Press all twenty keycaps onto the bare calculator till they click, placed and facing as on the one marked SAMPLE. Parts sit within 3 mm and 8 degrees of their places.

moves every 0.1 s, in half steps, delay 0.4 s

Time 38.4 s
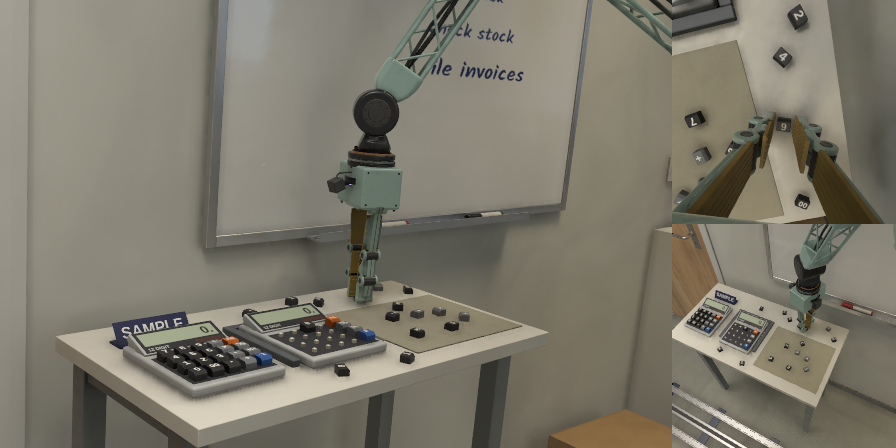C511 R522606646500600500462500593028e591425647

hold
hold
hold
R500496500
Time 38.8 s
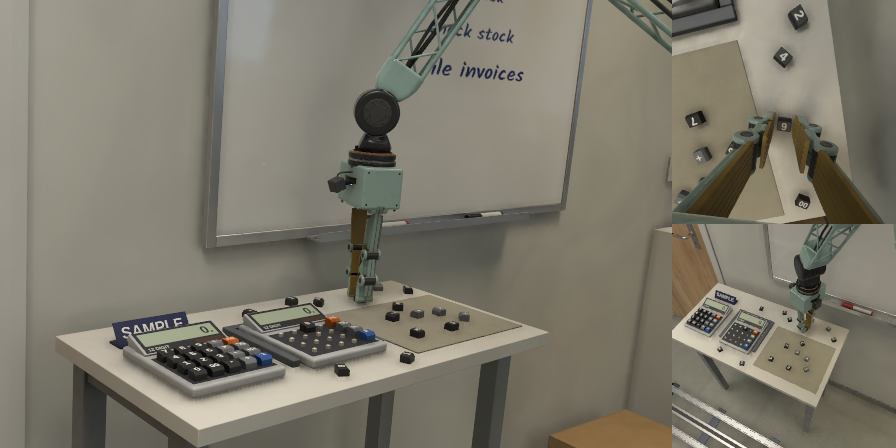C511 R522606645500600500462500593021e591425646

R500472500
R499448494500496500500
R493444468500476498500
R482462438500452498500
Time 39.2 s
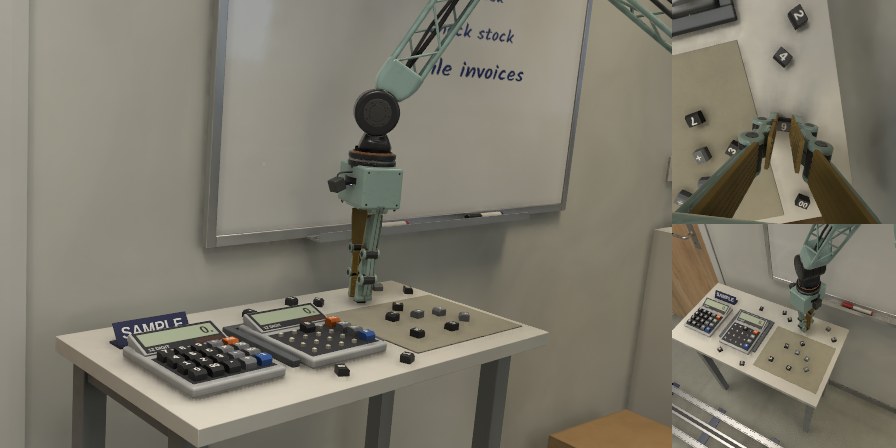C511 R522605646500600500462500593019e592425647

R473480408502428498500
R470484389502414500500
R468488381500408502500
R468494381498408502500
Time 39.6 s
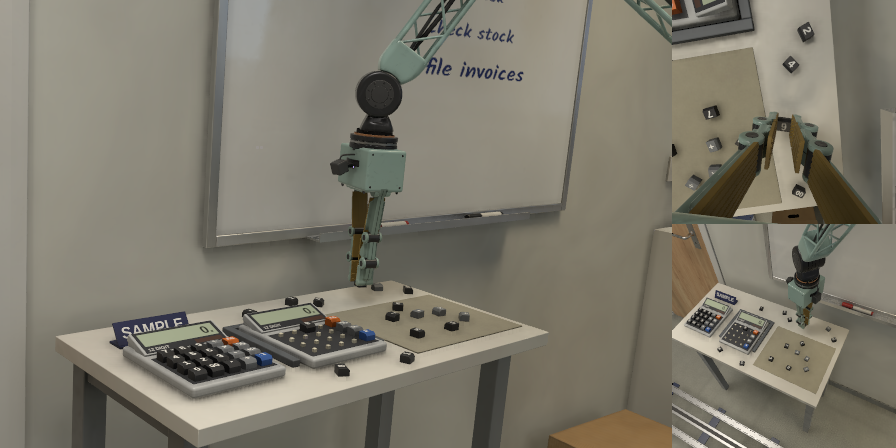C511 R521596640500600500447500585019e595420643

R470498383496408499500
R470500381496408499500
R470502381496408501500
R470504383497410504500
